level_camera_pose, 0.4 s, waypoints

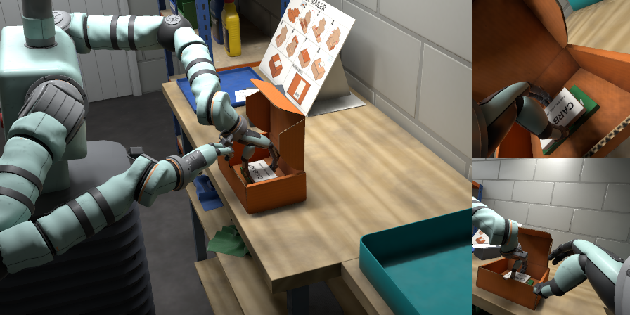R -94 629 1111, 18 64 75, 86 -47 20, 50, tips 13 8 105, 18 71 106, 3 71 106. L 4 761 1296, -1 100 1, -95 0 -31, 50, tips 13 -7 105, 17 -70 105, 4 -70 105. Base. Camera 1659, -3 49 87, 100 7 0
R476657528518564575586453520050t500500500i500500500m500500500 L501690574499600501405500469050t500500500i500500500m500500500 B500500500

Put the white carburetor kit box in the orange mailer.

R476657528518564574586453520049t500501499 L501692574500600500405500469035t500488499i500507500m500504499
